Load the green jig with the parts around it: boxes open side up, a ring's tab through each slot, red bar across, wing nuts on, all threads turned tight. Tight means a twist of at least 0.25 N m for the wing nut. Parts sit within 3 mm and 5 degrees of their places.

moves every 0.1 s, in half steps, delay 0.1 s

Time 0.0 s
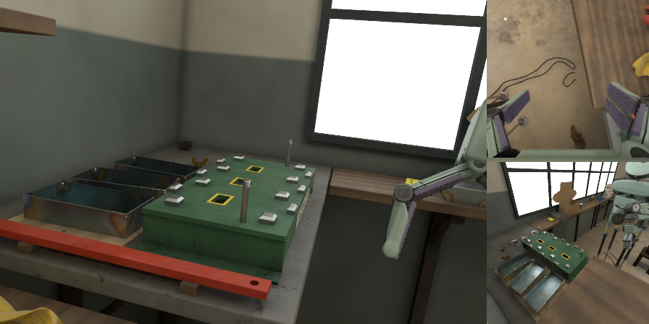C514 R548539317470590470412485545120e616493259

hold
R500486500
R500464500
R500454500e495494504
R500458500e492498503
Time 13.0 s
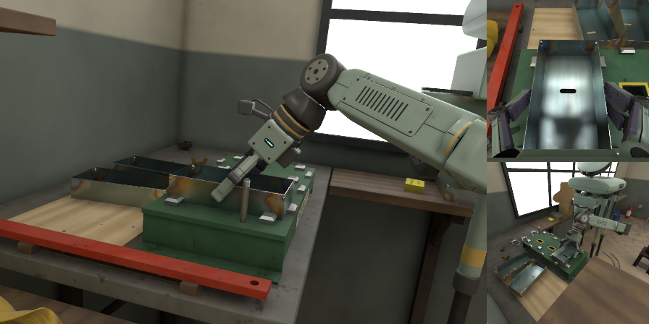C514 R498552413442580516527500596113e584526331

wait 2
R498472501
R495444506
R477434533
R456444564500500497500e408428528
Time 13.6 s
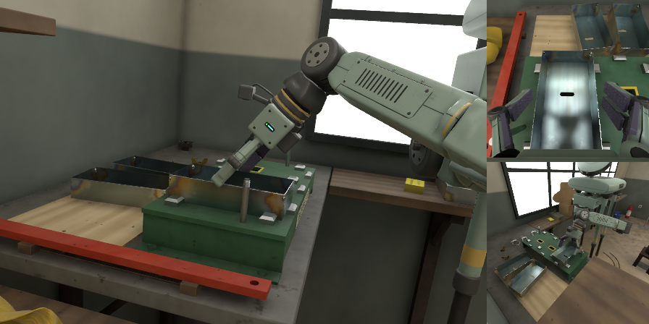C514 R497544414442580516527500596113e582522332

R438470586e386430546
R431496597499502498500e380448558
R431508600499502498500e382460569
R430510602499502498500e388470574
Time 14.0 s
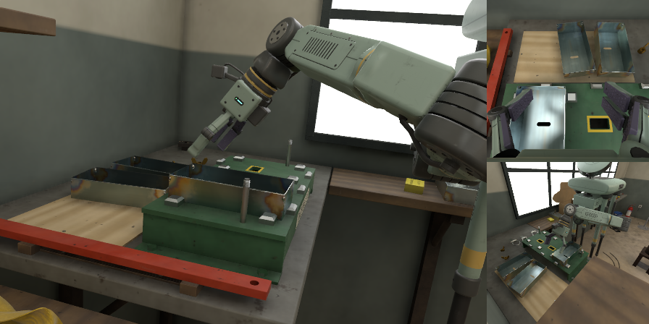C514 R484539434445582516528500596113e558508341

R429510604e397476583
R429512601502502499500e408486587
R429510601500502497500e415492589
R431510600499502498500e423496593
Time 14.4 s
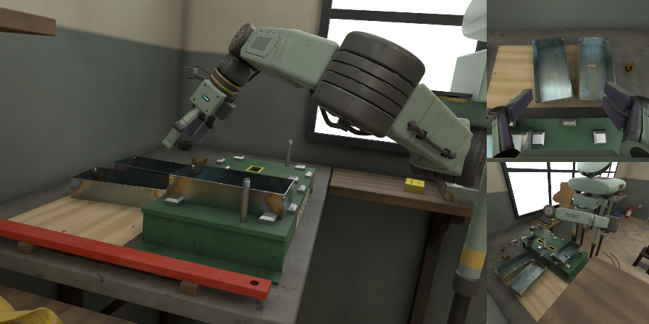C514 R468541457447583516529500596113e535502360

R433512596500502500500e434498594
R438512586500502500500
R450508569500502500500
R468508543
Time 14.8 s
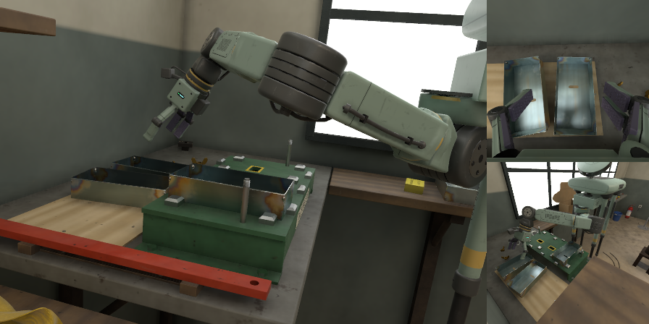C514 R454543477448584516530500595113e519501381

R483504521
hold
R499502498
hold
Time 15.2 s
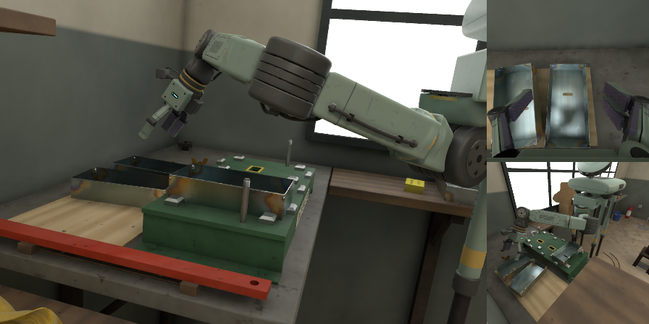C514 R451543481448584516530500595113e516502388

hold
hold
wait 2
R499522498
R499548498
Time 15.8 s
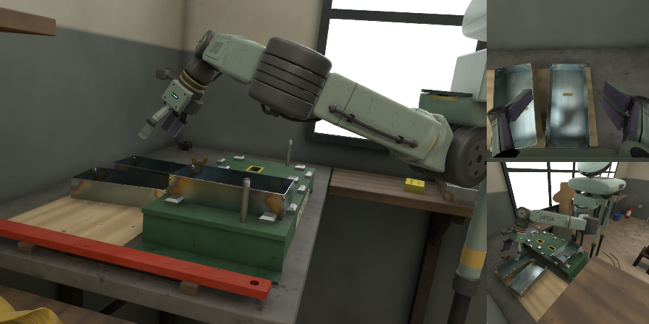C514 R451545481448584516530500595113e516504387

R499566498e495528494
R500574500e495530494
R500570500e495530494
R500556500
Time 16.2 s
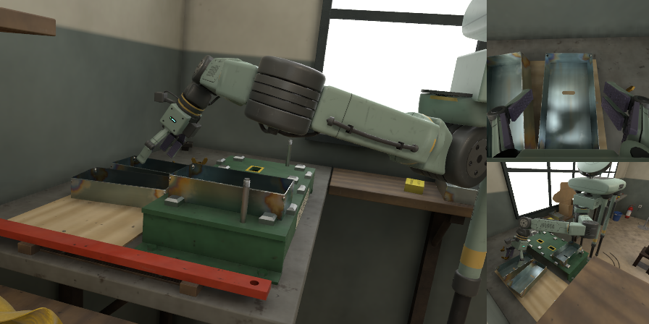C514 R451559481448584516530500595113e515509386

R502544499
R500530500
R500514500
hold
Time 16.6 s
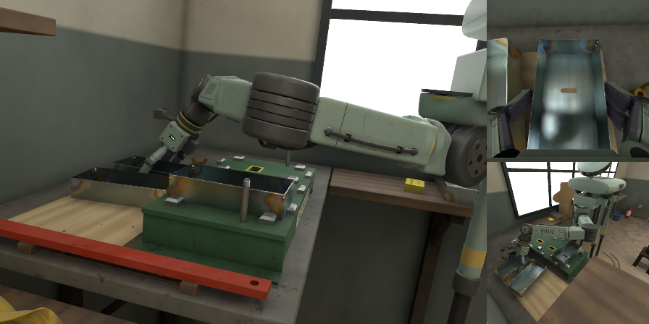C514 R451567481448584516530500595113e514514386

hold
R500500500502500499471
hold
hold
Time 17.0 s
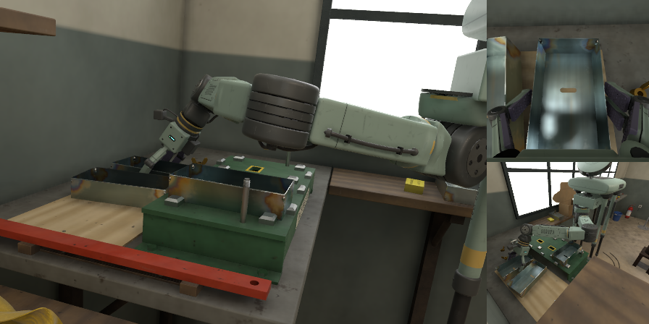C514 R451567481448584517530500595112e514514386

hold
hold
hold
hold
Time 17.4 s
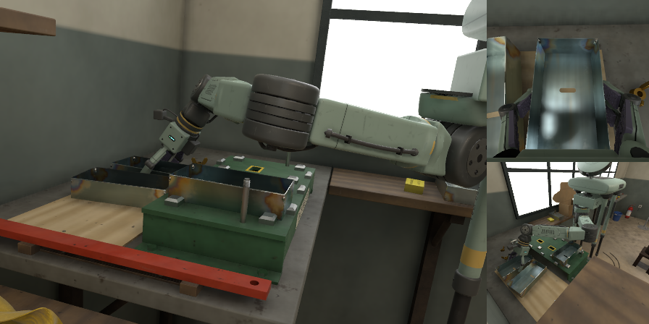C514 R451567481448584517531499595100e514514386

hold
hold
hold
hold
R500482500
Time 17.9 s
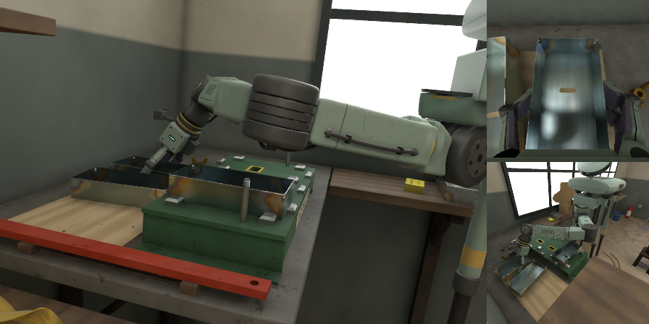C514 R451567481448584517531499595100e514514386

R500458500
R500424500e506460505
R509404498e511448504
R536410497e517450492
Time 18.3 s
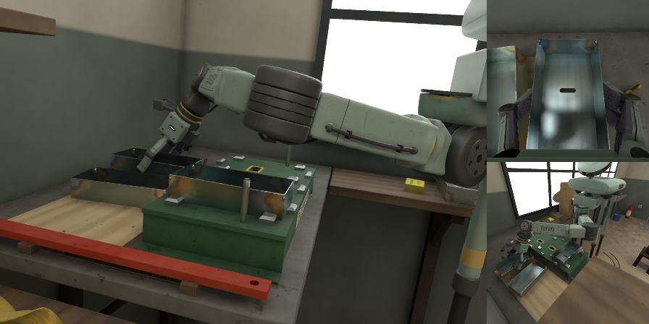C514 R451559481448584517530499595100e515510386

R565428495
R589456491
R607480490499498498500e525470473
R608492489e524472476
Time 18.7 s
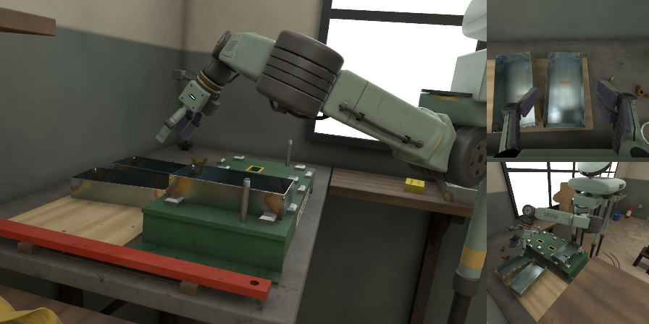C514 R464542480448584517531499595092e519500382

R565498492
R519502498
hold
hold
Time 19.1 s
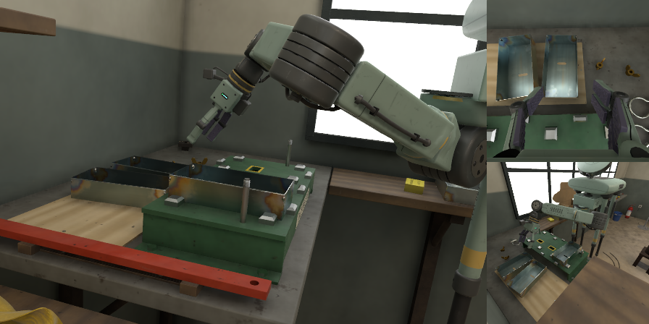C514 R478541478448584516530500595084e523497379

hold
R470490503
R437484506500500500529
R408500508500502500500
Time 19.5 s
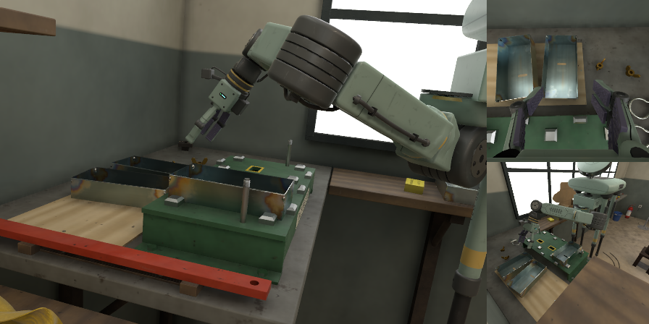C514 R476540478448584516530500596084e522497380

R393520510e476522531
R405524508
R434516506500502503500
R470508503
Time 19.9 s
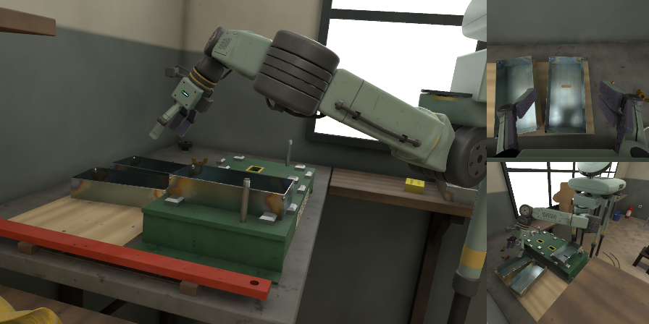C514 R455542481449584517530500595107e517501386

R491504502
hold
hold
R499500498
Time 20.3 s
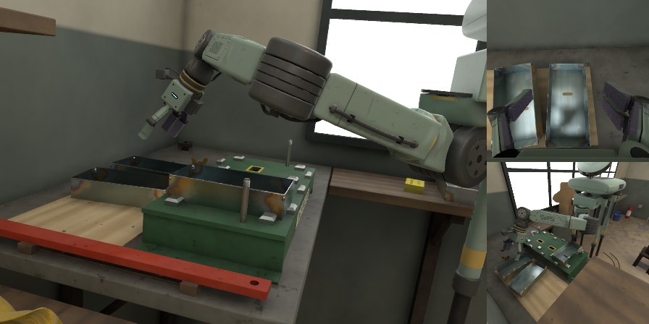C514 R451543481448584517531500595113e516503387

hold
hold
hold
R500522500
R500546500
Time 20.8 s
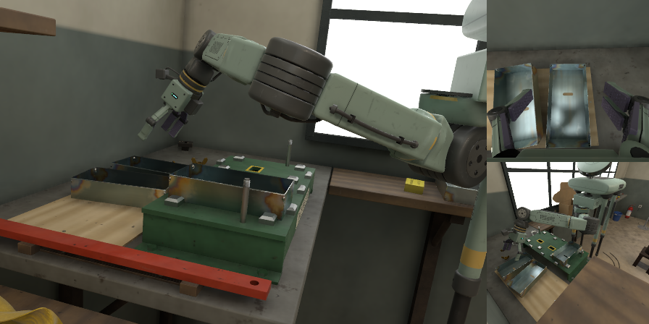C514 R451545481448584517531500595113e516504387

R497566500e495526496
R498576501500498500500e495526496
R500568500
R501558502
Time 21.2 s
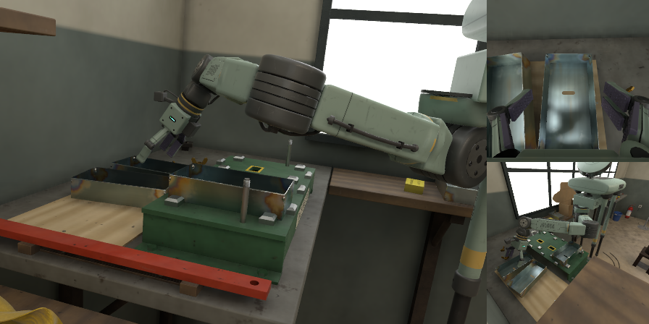C514 R451559481448584516530500595113e515508386

R500542500
R500530500
R502516499
hold
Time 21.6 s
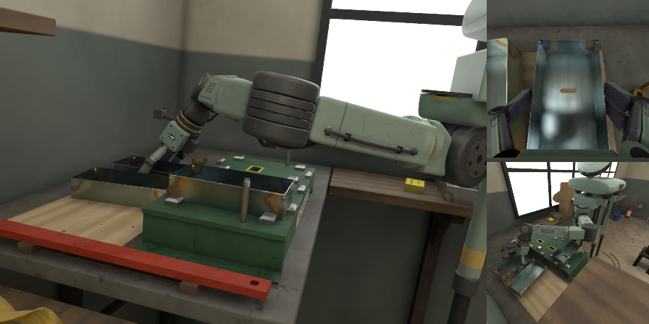C514 R451567481448584516530500595113e514513386

hold
R500500500500500500471
hold
hold
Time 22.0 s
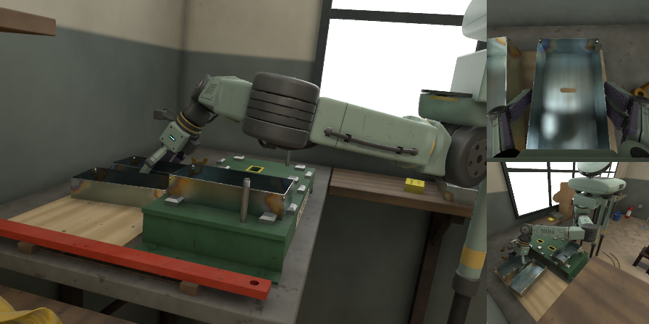C514 R451567481448584516530500595106e514514386

hold
hold
hold
hold
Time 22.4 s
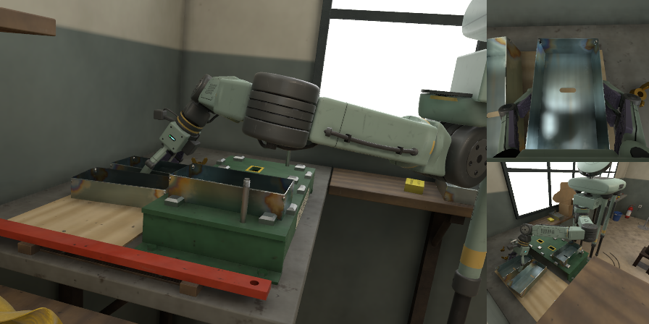C514 R451567481448584516530500595100e514514386

hold
hold
hold
R499480498
R499458498
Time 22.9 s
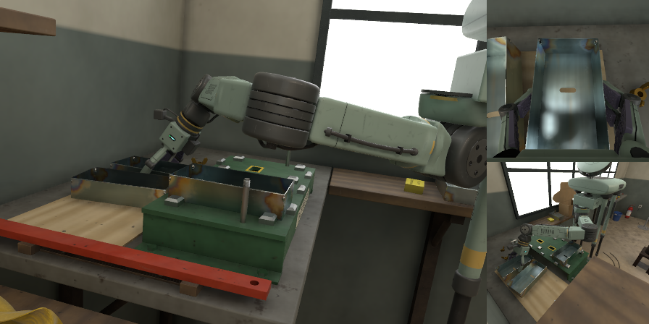C514 R451567481448584516530500595100e514514386

R500426500
R508404501e511450501
R536406497e518446491
R569420494e522452483
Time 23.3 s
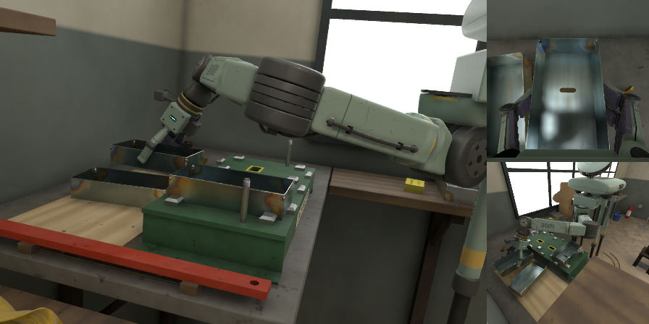C514 R452551481448584516530500595100e517504386

R595450492e525464473
R608476489500498500500e527470469
R615490489e526474472
R618492489e514498479
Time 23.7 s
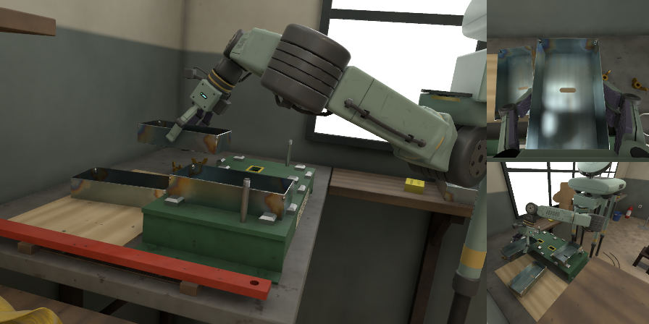C514 R473541479447583516529500596100e522497379

R615490489e502516486
R615490489500498497500e504500492
R614490490e509482498
R607492490499498498500e508476504
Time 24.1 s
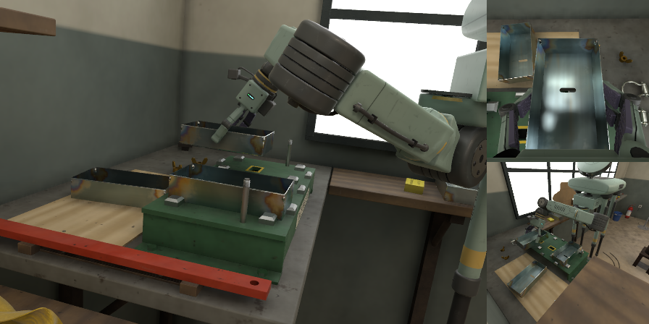C514 R496539476447583516529500596100e523498377

R585494492e506478508
R558496496e503484508
R532498498
hold
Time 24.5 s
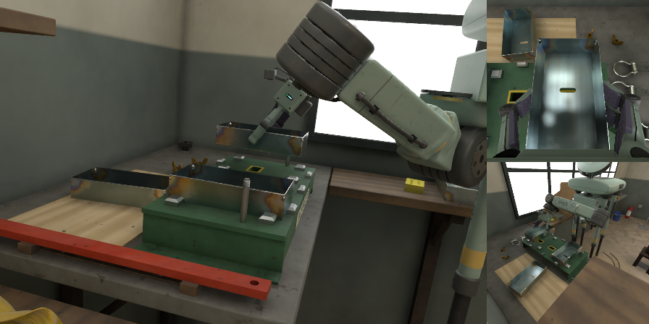C514 R515538474447584515528500596100e525493378

hold
hold
hold
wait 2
R503524500501500502500
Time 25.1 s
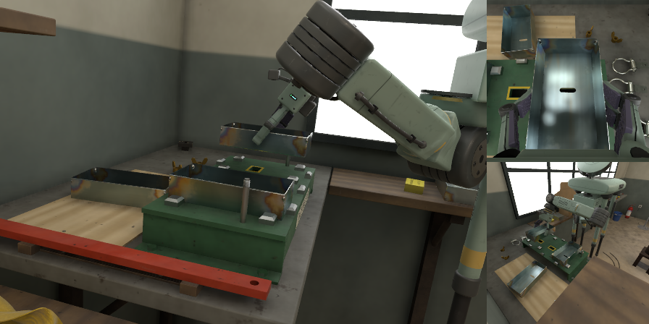C514 R515538474448584515528500596100e525493378

R503550500
R501552502
R500540500
R502532499e497506500
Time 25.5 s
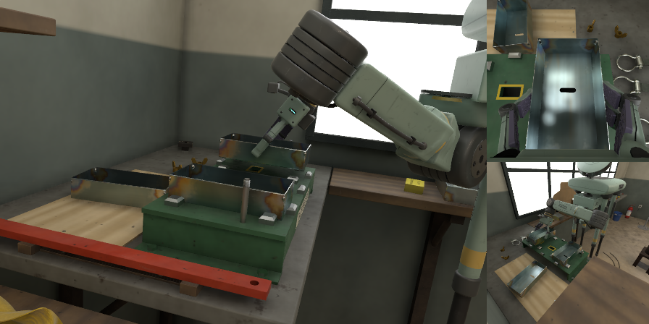C514 R516546475447583515528500596100e523496378

R502524499501500502500
R502512499
hold
R500500500
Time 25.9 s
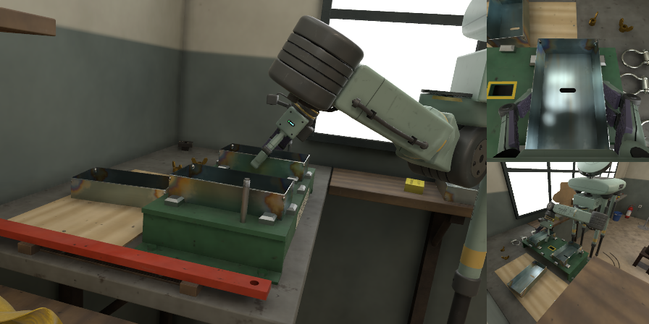C514 R516552475447583515528500596100e523497378

hold
R500502500501500502513
hold
hold
R500500500500500500500
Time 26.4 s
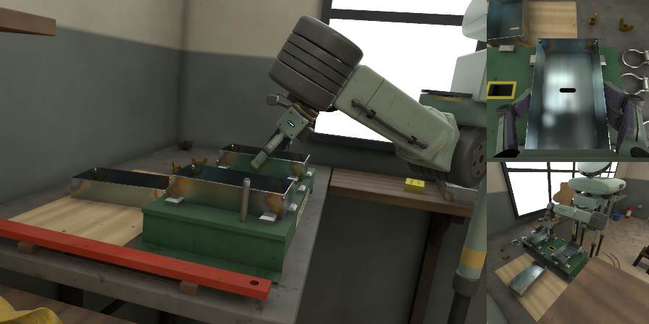C514 R516552475446583515528500596107e523497379

hold
hold
R497468500
R489436496500500497500
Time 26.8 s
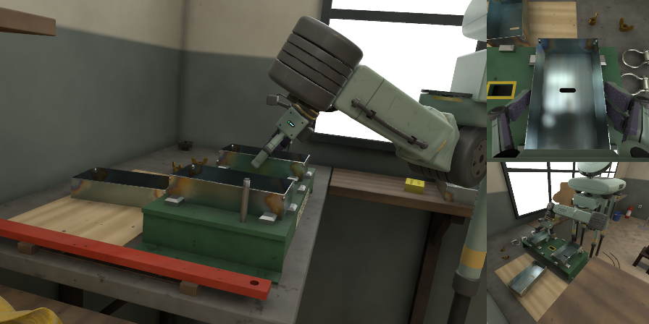C514 R516551475447583515528500596113e523497379

R454434483499498488500
R414452468497496480500
R386478457495494474500e508528471
R376502455495492471500e499528486
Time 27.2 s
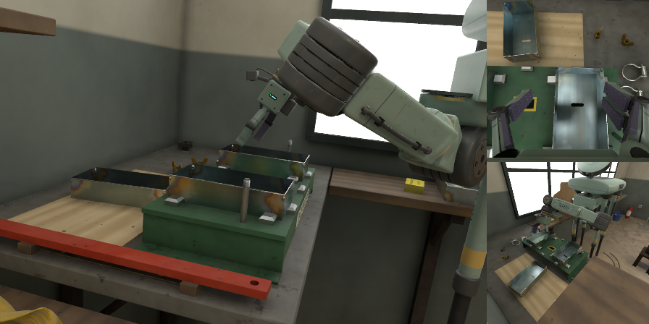C514 R499539468458590512525499597113e526500372

R373512454495492471500e488528501
R372514453493492472500e481522518
R375514453492492473500e473516534
R376512455493492475500e467510549
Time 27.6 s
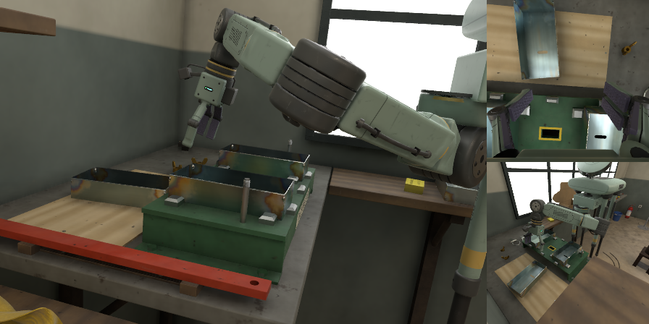C514 R475541459477597507520497598113e523504373

R377512456493492475500e464506564
R387512459492494476500e463502577
R413510469494496482500e471500571
R441504480495496491500
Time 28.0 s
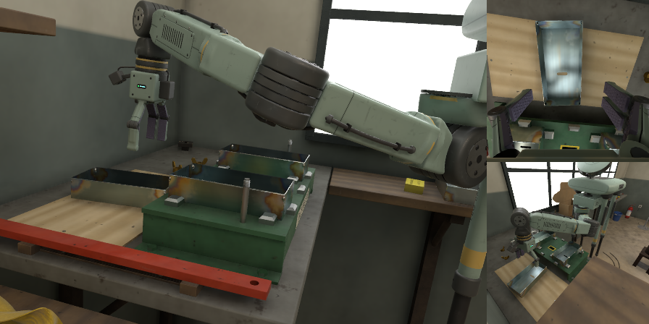C514 R450543450497600502515498599113e515506387

R470502491496496498500
hold
hold
hold
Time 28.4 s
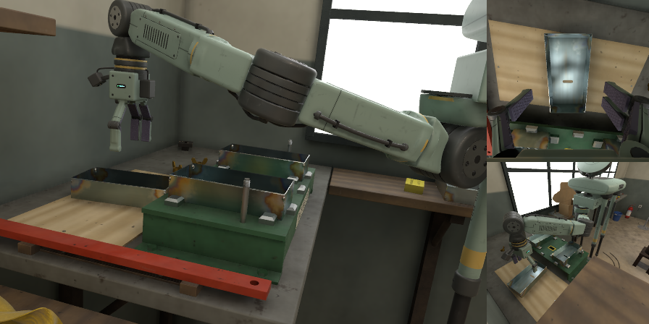C514 R444544448500600500513500599113e513506394

hold
hold
hold
R500522500
R500546500500502500500
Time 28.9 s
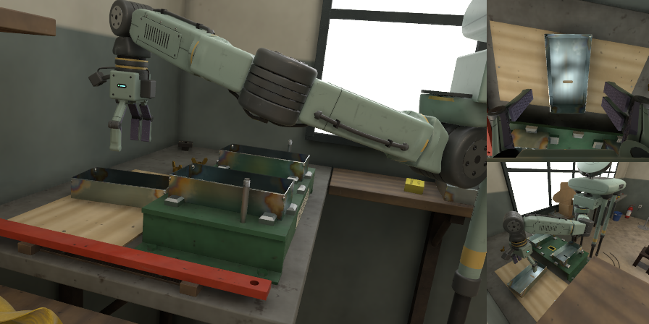C514 R444544448500600500513500599113e513506394

R498566501
R498574501e496532488
R500568500
R499558498
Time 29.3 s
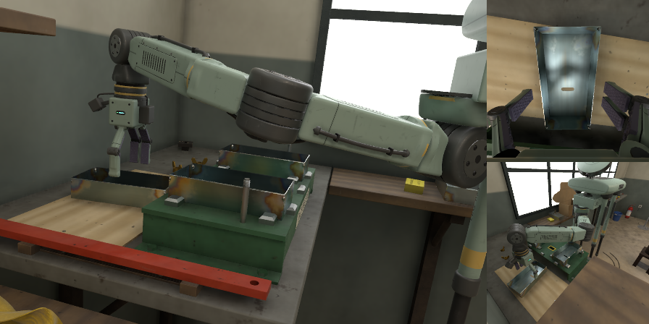C514 R444559448500600500514500599113e512513392

R499542498
R501530502
R501514502
R500504500
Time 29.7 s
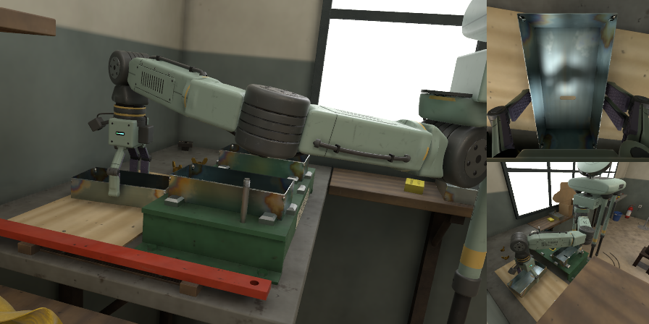C514 R444567449500600500514500599113e512518390

hold
R500500500500500500471
hold
hold
hold
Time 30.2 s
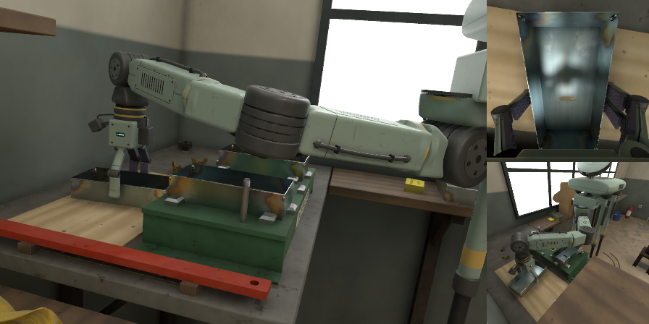C514 R444568448500600500514500599106e512518390

hold
hold
hold
hold
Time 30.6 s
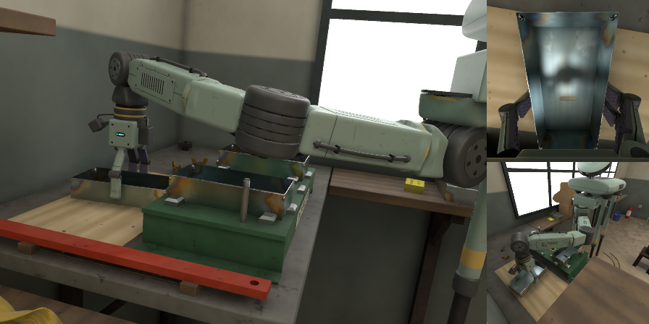C514 R444568448500600500514500599100e512518390

hold
hold
R500480500
R500458500
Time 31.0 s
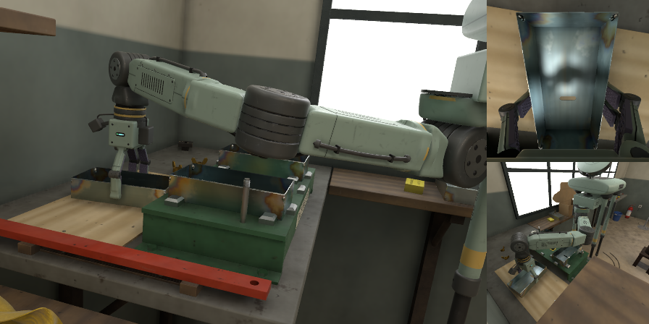C514 R444567448500600500514500599100e512518390

R500426500e501458512
R502400499500498500500e504444518
R507388499500490500500e506442518
R517394499500478500500e512448509
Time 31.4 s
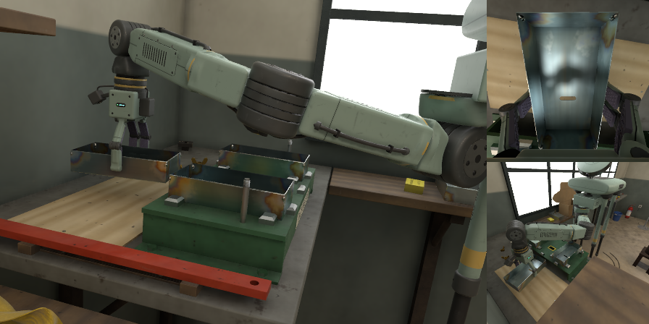C514 R444550448500600500512500599100e512511392

R534426499500456500500e516462488
R550460496500436500500e518472471
R553486494499430498500e522486460
R556496494502426499500e521490458
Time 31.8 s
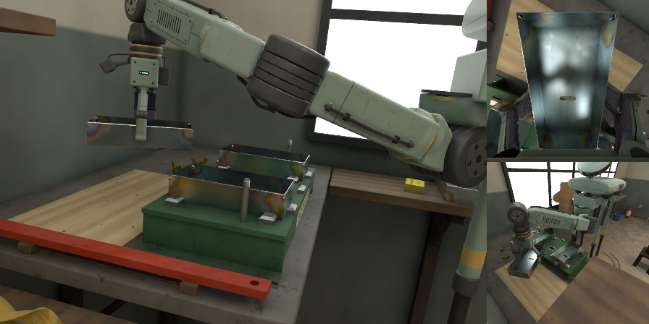C514 R452536448499600500475500597100e516502390

R558502496502426499500e522492457
R555502495500428497500e521488466
R555500495500426497500e524484466
R558500496502428499500e527482466
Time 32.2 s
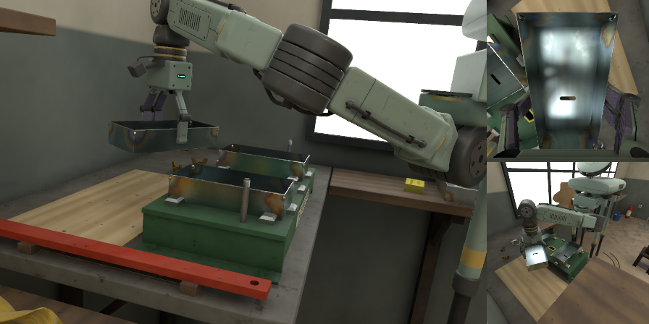C514 R465537447500600500426500567100e521499381

R558500496500428500500e528480468
R558500496500426500500e529478469
R555500495502428499500e530476474
R555500495500428497500e532474475
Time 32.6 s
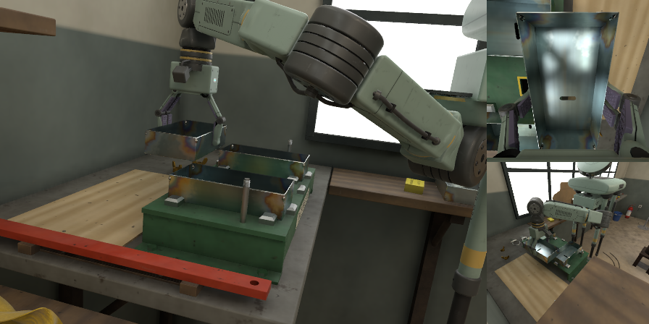C514 R477537446499600500401499517100e527495373

R555500495502426499500e523492474
R555500495502426499500e520500474
R558500496502426499500e522500476
R558500496500426497500e518504478
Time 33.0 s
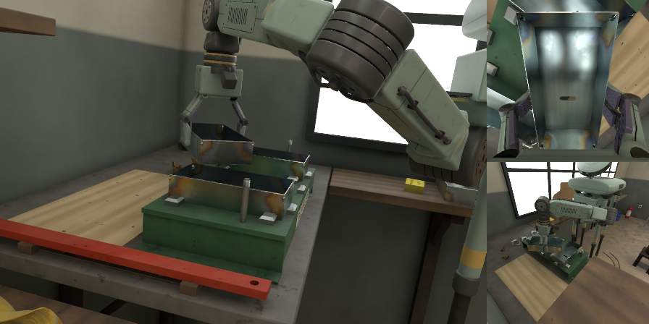C514 R491538445499600500411499454100e534492366

R555500495500428497500e522494480
R555500495500428500500e517504479
R553498497500430500500
R548500496502438499500e518498484
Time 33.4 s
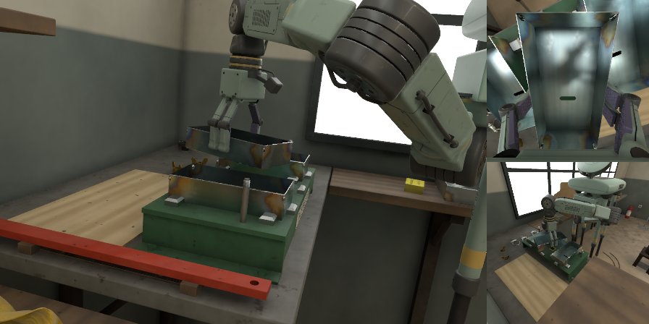C514 R503538444499600500448499414100e539491362

R536500497500452497500e506510488
R523498497500468497500e502510493
R510498500500484500500
R503498500500496500500
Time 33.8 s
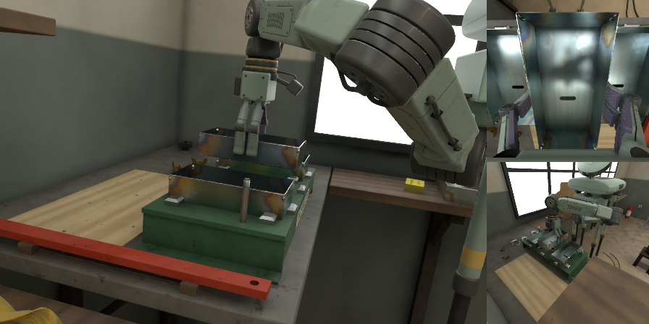C514 R509538443500600500472500404100e540492360

hold
hold
hold
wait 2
R500524500
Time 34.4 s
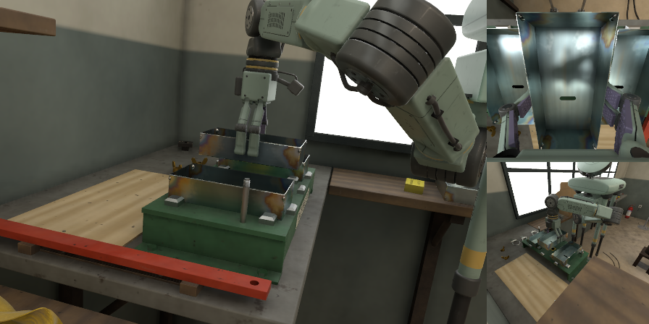C514 R509538443500600500473500404100e540492360

R501550502
R501550502
R501538502
R500530500e499508496
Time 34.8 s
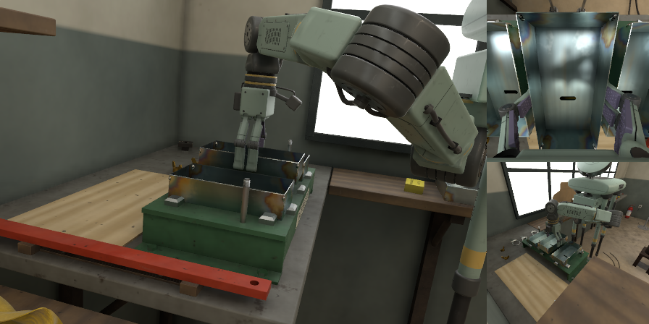C514 R509548443500600500473500404100e539497358

R502524499
R500512500
hold
R502502499
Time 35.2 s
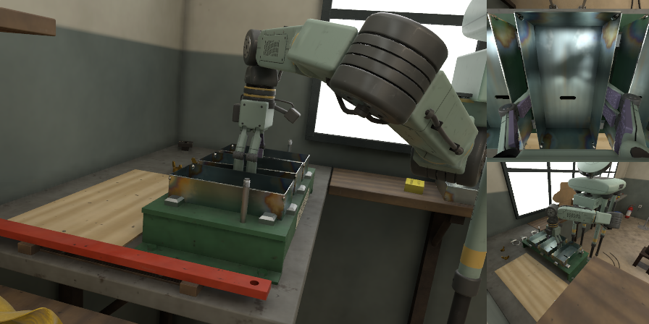C514 R509552443499600500472500404100e539498358

R502500499499502498500
hold
R500502500499500498513
hold
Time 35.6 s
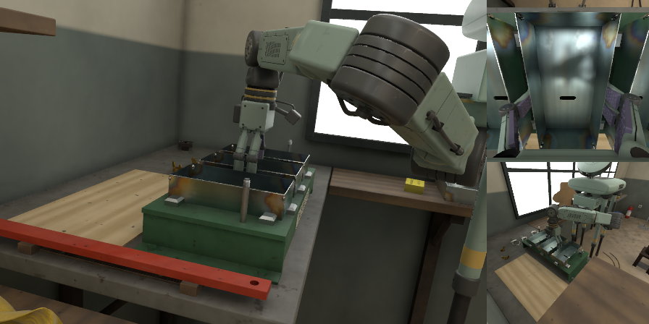C514 R509552443499600500472500404100e539498358

hold
hold
hold
hold
